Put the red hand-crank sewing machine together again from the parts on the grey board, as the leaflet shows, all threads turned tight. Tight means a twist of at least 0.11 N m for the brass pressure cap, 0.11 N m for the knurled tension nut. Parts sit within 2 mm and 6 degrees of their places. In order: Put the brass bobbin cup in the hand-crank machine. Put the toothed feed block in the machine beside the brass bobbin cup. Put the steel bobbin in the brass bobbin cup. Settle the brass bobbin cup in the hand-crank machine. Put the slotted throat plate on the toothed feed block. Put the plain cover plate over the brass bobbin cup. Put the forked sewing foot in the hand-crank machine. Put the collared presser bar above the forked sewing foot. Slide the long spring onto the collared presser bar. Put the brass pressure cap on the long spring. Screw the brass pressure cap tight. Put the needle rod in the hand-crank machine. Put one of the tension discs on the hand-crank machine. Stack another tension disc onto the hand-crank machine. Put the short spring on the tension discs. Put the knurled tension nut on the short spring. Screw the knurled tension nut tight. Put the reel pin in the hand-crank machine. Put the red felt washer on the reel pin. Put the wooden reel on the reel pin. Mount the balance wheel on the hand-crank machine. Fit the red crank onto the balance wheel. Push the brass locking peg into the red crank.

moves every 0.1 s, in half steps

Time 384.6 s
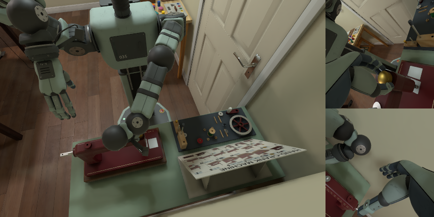C557 R442591320500600501526501403080t513490603i518589604m503590605r489590602e378549376 L481649321500600499473499404032t514484604i520439605m505438606r491465548e501592363

Lr500501505
Lt499500500r500501505
hold
L501500504
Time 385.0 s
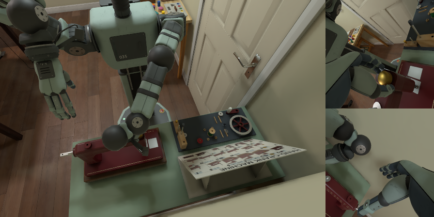C557 R442591320500600501526501403080t513490603i518589604m503590605r489590602e378549376 L481649321500600499473499404038t513486604i520436605m505435605r491467554e501592363

hold
L501500504500488500500
L501500504500464500500
L503498505500440500500
